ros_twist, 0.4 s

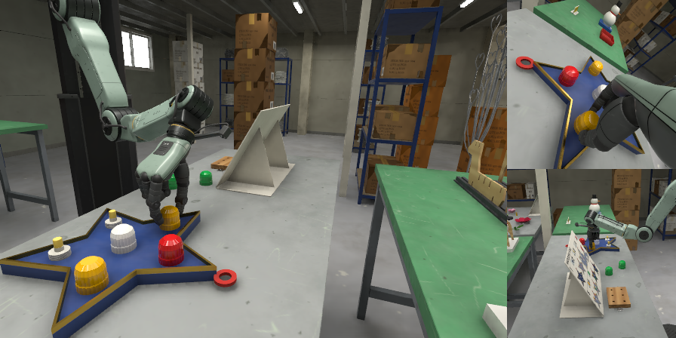R 617 218 58, 1 1 -100, 64 -77 0, 22, tips 20 27 149, 20 84 150, 8 54 76, -14 51 67. Base. Camera 1209 192 330, -90 34 -28, 35 94 3

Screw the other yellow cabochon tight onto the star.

twist: {linear: {x: -0.001, y: 0.000, z: 0.001}, angular: {x: -0.01, y: -0.01, z: -0.89}}
gripper: {position: 0.020}
thumb: {thumb_x: -0.002, thumb_y: -0.033, thumb_z: 0.007}
index: {index_x: -0.006, index_y: 0.038, index_z: 0.008}
middle: {middle_x: 0.000, middle_y: 0.000, middle_z: 0.000}
ring: {ring_x: 0.000, ring_y: 0.000, ring_z: 0.000}
cmd_vel: {linear: {x: 0.000, y: 0.000}, angular: {z: 0.000}}
